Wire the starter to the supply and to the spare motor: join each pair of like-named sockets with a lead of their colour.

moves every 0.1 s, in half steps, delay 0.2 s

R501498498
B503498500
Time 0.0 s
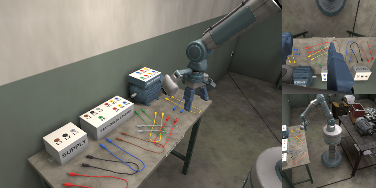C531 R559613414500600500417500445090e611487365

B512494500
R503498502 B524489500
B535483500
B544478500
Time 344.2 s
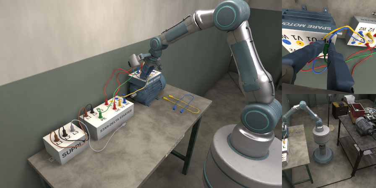C531 R512627516469591527425494435019e591522440

R502490497
R503480495
R507466493
R511450491
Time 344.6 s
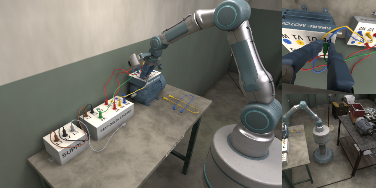C531 R512626516469591527425494434019e592522440

R512436489
R510432482
R501438471501496498500
R482452449505484493500
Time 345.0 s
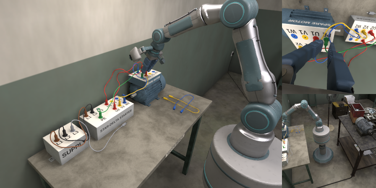C531 R514615514469591527425494434019e595518436

R461468419510468485500
R449482406515456479481
R447492407516452477500
R452500415516450477500
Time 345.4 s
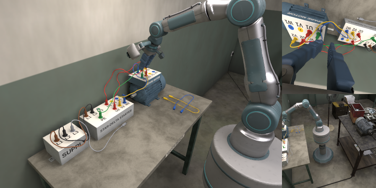C531 R509606501472592527436503423019e597515429

R456504420514450476500
R458506424514450476500
R458508427515450479500
R460512431515450479500
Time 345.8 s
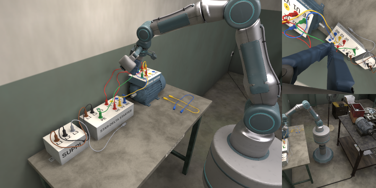C531 R498607483479593529471522407000e592516423

R462514435515452479500
R463516438516452477500
R463518438516450477500
R465520439515450479500
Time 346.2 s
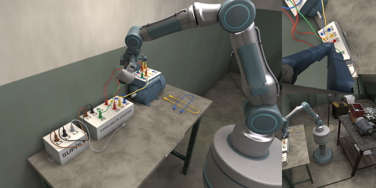C531 R488610469483593533511535407000e585518419

R466522440515452479500
R468524441516452477500
R465528442516450477500
R466532444516450477500
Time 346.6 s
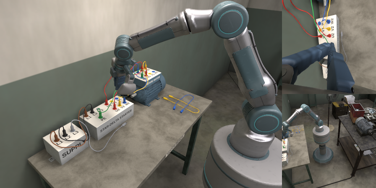C531 R480615456486591538549540423000e577522414

R467536446516452477500
R469540447515452479500
R468546448515450479500
R470552452516450477500
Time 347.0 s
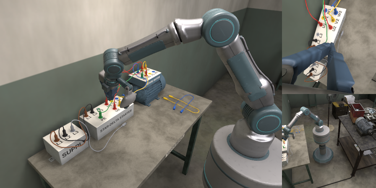C531 R472623445488589544580535451000e568527409

R473562455516450477500
R477570460515450479500
R480578466516452480500
R483588471518452478500
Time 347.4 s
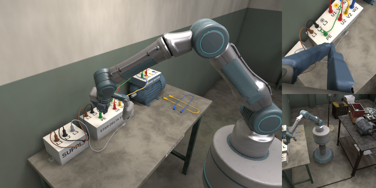C531 R465635435486586549597523489000e559534403

R487600476516450477500
R493598485513458482500
R499584494508472489500
R502560497505484493500
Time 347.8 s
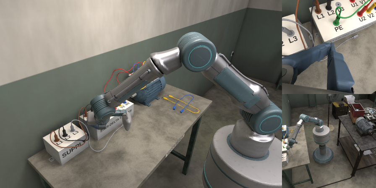C531 R461656429482583553596505526000e550544399

R503536500
R503518500
hold
hold
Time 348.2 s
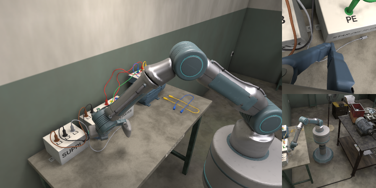C531 R460668429480582554593500536000e545552398

hold
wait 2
R503510500
R503526500
R503534500
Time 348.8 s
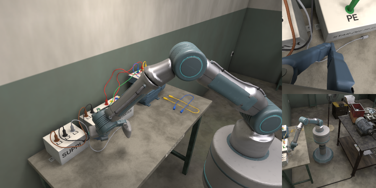C531 R460668429480582554593500536000e545552398

R501532498
R503524500
R504516498
R513508495
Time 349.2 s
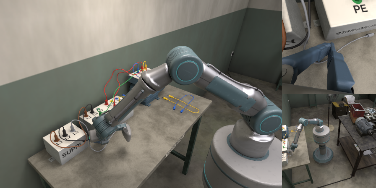C531 R460675429480582554593500536000e542556398

R525510488500502500500
R543510481
R557510474498504496500
R565510470
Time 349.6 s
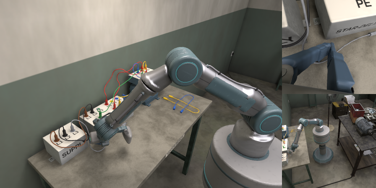C531 R461676428479581554594501535000e542556397

R564510471498504496500
R564510471498506496500
R563510473499506494500
R563510473499504494500
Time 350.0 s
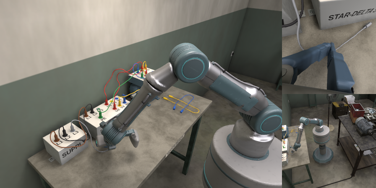C531 R470676423479581555594502534000e545552394

R563510473498504496500
R563510473496506495500
R563510473
R556510476497504493500
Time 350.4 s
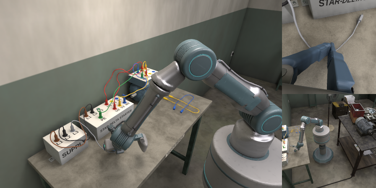C531 R480676418480581556595502531000e548548390

R548510480499504494500
R536510486498504496500
R527510492
R518506498
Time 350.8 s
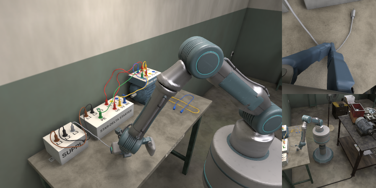C531 R488676414482581556596502529000e551545387

R513498502
R507478505
R500456507500500497527
R499444504
